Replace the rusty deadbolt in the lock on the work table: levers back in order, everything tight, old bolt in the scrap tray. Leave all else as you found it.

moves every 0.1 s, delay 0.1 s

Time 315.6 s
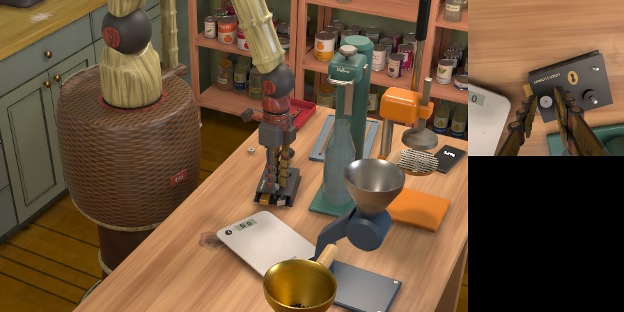C533 R523769639500600499530500595029e479609668

R499498500499441500500
R499499500499441500500
R499499500500440500500
R499498500500440501500
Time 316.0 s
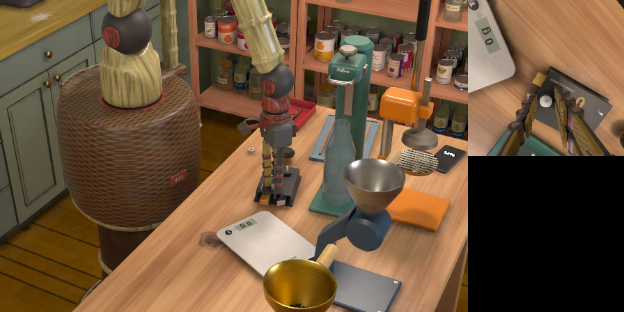C533 R523769639501600500449501586029e479609668

R499498500499441500500
R498498500499441500500
R498498500500441500500
R499498500500440500500
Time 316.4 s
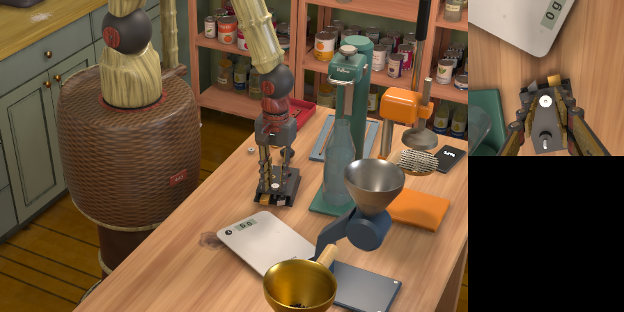C533 R523769639501600500402501520029e479609668

R499499500500440500500
R498499500500441500500
R498498500499442500500
R498498500499459500500
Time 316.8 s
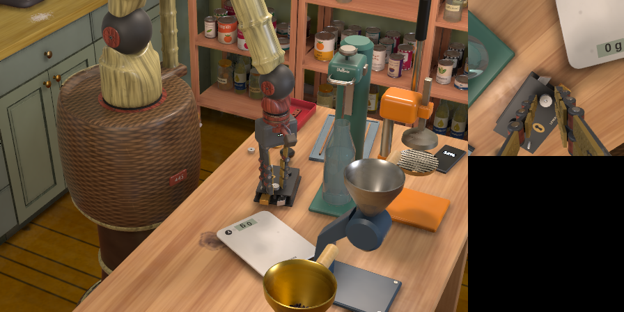C533 R523769639500600501419501441029e479609668

R499498500500482500500
hold
R499499500500500500482
hold
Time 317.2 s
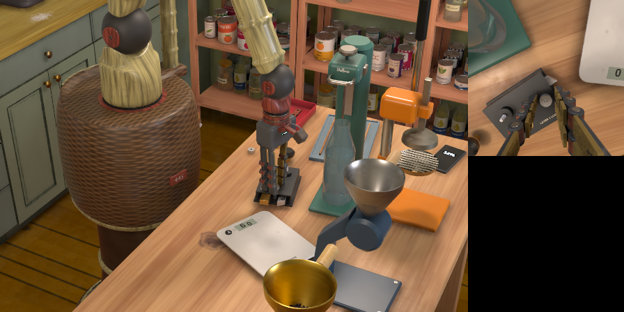C533 R523769639500600501430501429029e479609668

hold
hold
hold
hold
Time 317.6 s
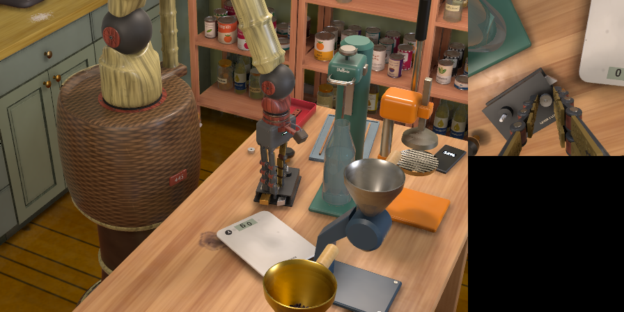C533 R523769639500600501430500429019e479609668

hold
hold
R498498500500502500500
R498498500500519500504
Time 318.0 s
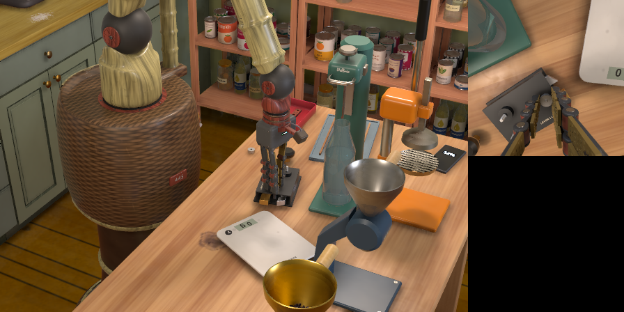C533 R523769639500600501429500429018e479609668

R498499500500541500500
R498499500500555499500
R498499500500559499500
R498499500501559499500
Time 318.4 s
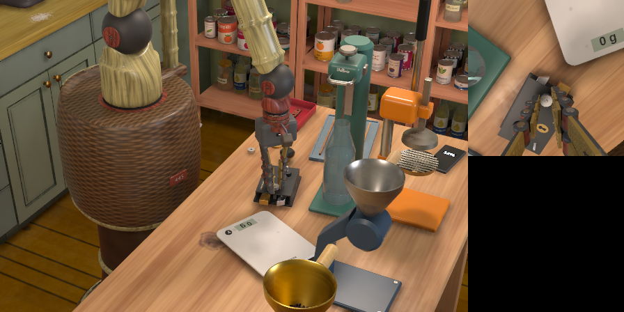C533 R523769639501600500401501489018e479609668

R499499500501559500500
R499499500501560500500
R499499500500559500500
R499499500500547500500
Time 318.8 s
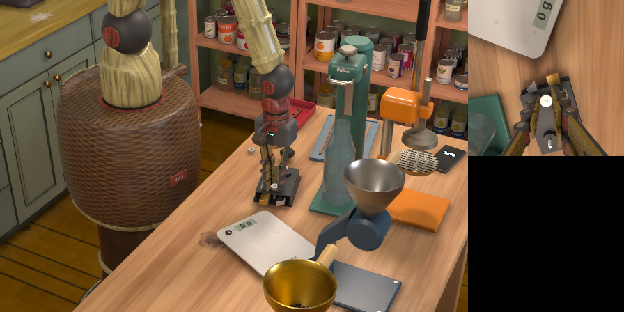C533 R523769639500600500425501566018e479609668

R499499500500532499500
R499499500500522499500
R499499500500520499500
R499499500500520500500
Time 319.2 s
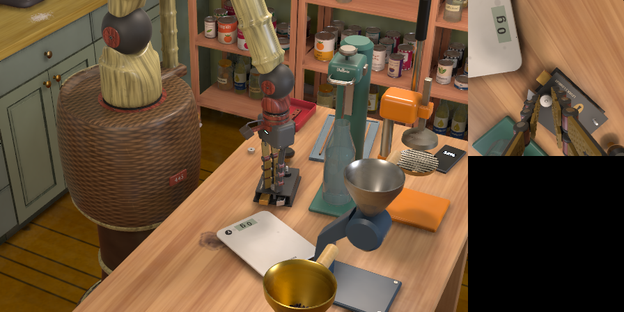C533 R523769639500600499456501590018e479609668

R499499500500521500500
R499499500500532500500
R499499500500546499500
R499499501500556499500
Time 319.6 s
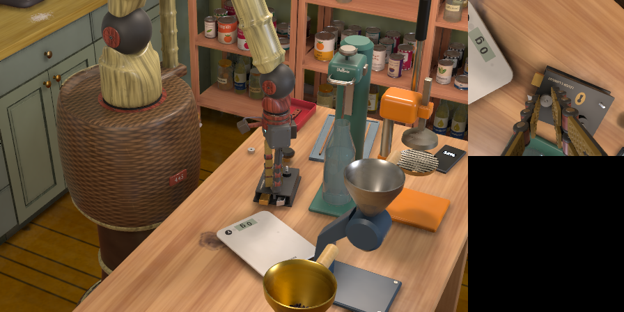C533 R523769639500600499500501600018e479609668

R499499501501559499500
R499499501501560499500
R499499500500560499500
R499499500500559499500
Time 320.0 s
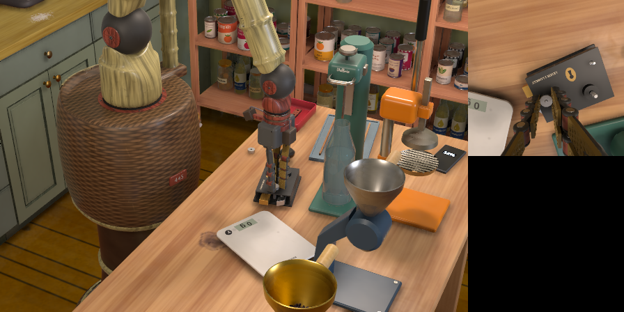C533 R523769639499600499574501567018e479609668

R499499500500558499500
R499499500500547499500
R499499500500533499500
R499499500500523499500
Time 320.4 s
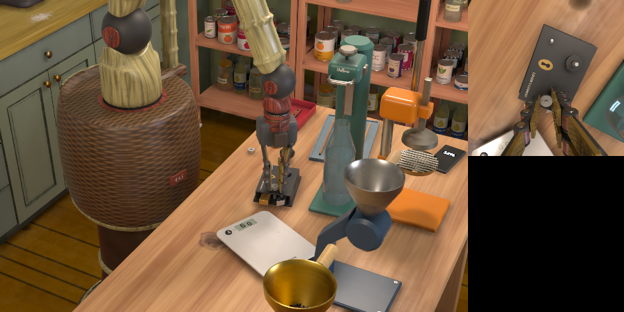C533 R523769639499600499600501508018e479609668

R499499500500520499500
R499499500500519499500
R499499500500520499500
R499499500501532499500
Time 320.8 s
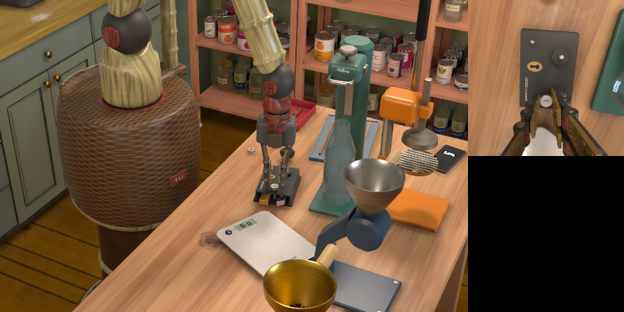C533 R523769639499600500598501479018e479609668

R499499500501547499500
R499499500500556499500
R499499500500559500500
R499499500500560500500
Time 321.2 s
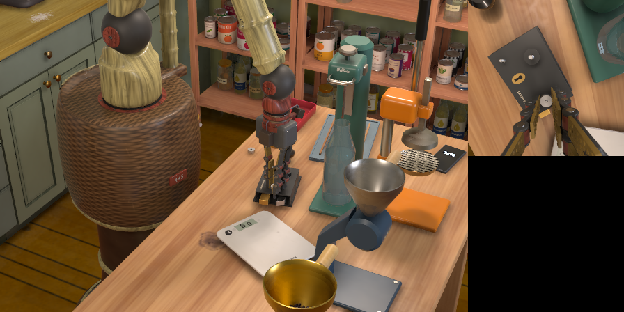C533 R523769639499600500560501420019e479609668

R498498500500481500500
hold
hold
hold
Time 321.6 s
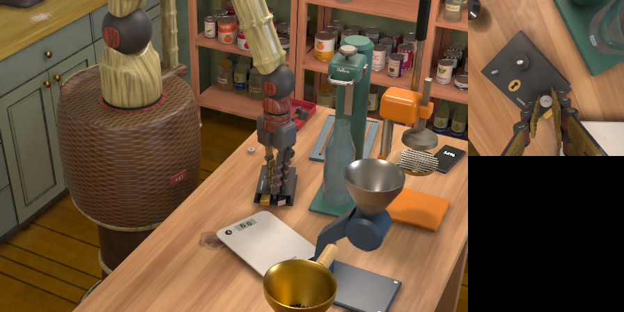C533 R523769639499600500572501431018e479609668

hold
R499499500500501500500
R499500500500503500500
R499501500500507500500
R499501500500511500500
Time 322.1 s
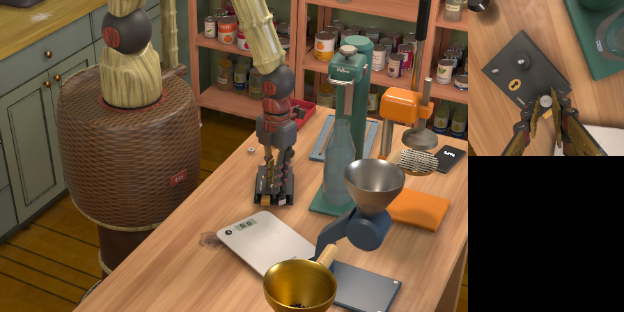C533 R523769639499600500570501429018e479609668

R499501500500513500500
R499501500500513499500
hold
R498500500500504500500
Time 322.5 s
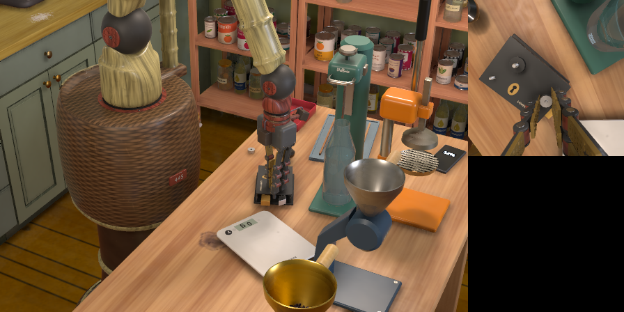C533 R523769639500600500559500419018e479609668

hold
hold
R498498500500500500500
hold
hold
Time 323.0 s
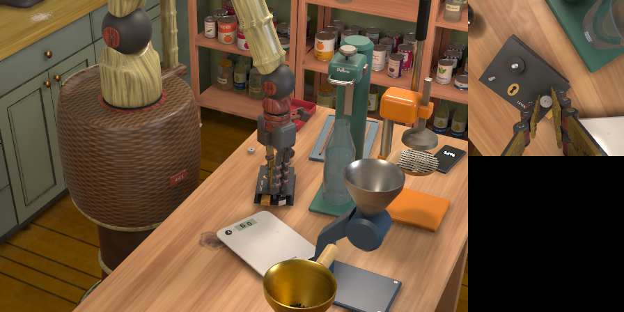C533 R523769639500600500558500419018e479609668

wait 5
R499498500500500500513
hold
hold
hold
hold
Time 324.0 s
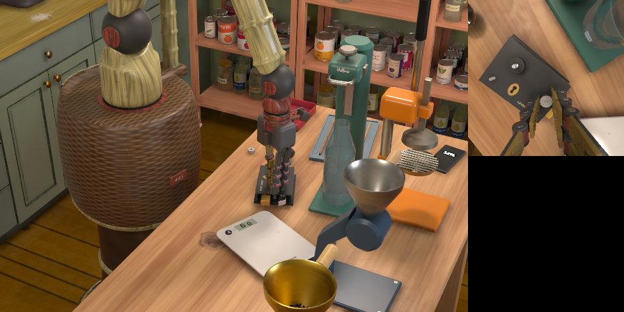C533 R523769639499600500558500419027e479609668

hold
hold
hold
R498493500
R498487500500501500500
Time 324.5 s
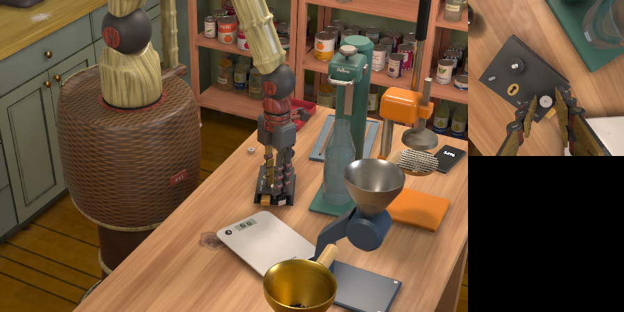C533 R523769639499600500558501419031e479609668

R498481500
R497479503500499500500
R496479511500490500500
R494482522500479500500
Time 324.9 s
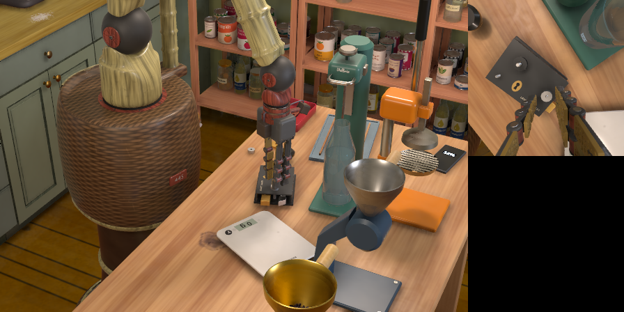C533 R523762640500600500559500419031e474604672

R491488534500468500500
R489493541500461500500
R488497545501456501500
R488498546501453501500
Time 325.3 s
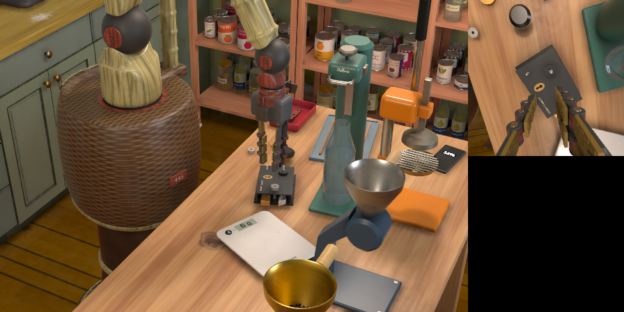C533 R520758654500600499589500455031e469600681

R488499546501450500500
R488499546501447500500
R487499546501446500500
R488500546501446500500
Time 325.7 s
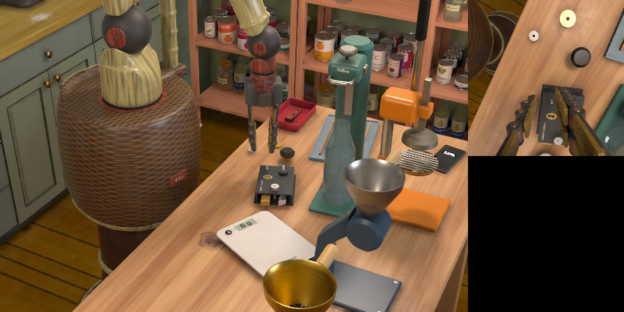C533 R515758673499600499597501524031e465598690

R488504545501447500500
R489510543501449500500
R491520536501452500500
R493528526501455500500
